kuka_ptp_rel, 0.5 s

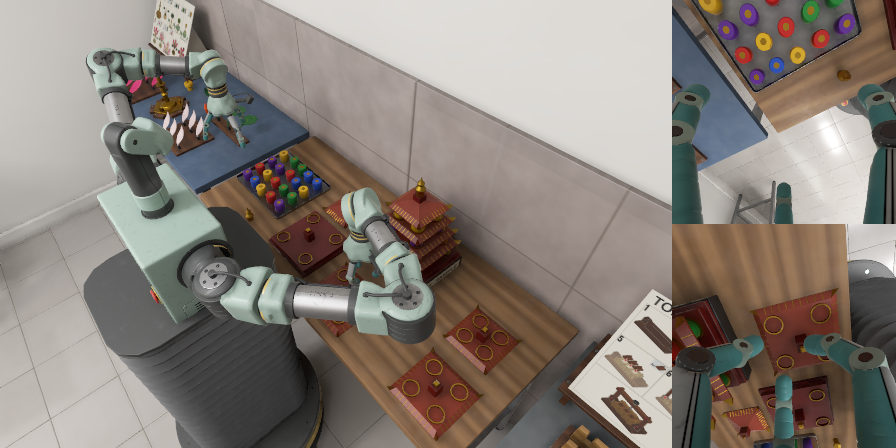R joints 101 57 -97 130 -118 106 84, 378 -247 191, 0 0 -100, -71 71 0, 45, tips 0 -31 147, 27 15 147, -27 15 147. L joints -21 117 19 111 -95 93 -90, 387 438 265, 0 0 -100, 0 -100 0, 142, tips 0 82 147, 71 -41 147, -71 -41 147. Torso joints 356. Base. Camera -62 -770 1118, 39 56 -73, 78 -63 -6

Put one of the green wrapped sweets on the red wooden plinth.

R: PTP_REL {A1 0.03, A2 -0.41, A3 0.05, A4 -0.02, A5 -0.01, A6 0.13, A7 0.32}
R: GRIP(46.3)
L: PTP_REL {A1 0.01, A2 -0.21, A3 -0.20, A4 -0.31, A5 -0.05, A6 0.00, A7 -0.43}
SET_base({forward 1.0, left 17.3, turn_left 0.11})
